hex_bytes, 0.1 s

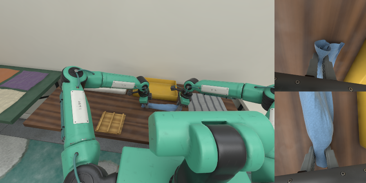R 297 684 689, -20 98 2, 10 0 100, 22. L 92 680 708, 24 96 13, 19 -17 97, 11. Base. Camera 698, 2 62 78, 100 -4 0

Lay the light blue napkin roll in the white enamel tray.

8008008007F88027FAD30800800800800800800E91800800800
